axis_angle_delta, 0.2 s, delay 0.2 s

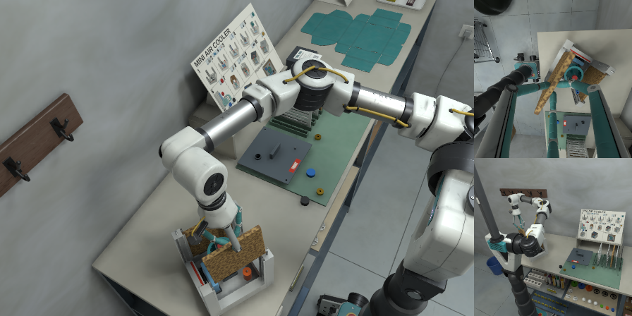R 434 202 363, -9 -8 -99, 85 -53 -3, 15, tips 0 -13 200, 13 7 199, -12 7 199. Base. Camera 160 542 1217, 36 -52 -78, -87 -49 -7

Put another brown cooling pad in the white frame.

position: 0.2 0.5 -0.7; rotation: -0.88 0.47 0.10 0.1; gripper: 0.0; thumb: 0.0 0.9 -0.3; index: -0.1 -0.6 -0.1; middle: 0.1 -0.6 -0.1
base: 0.0 0.0 0.0
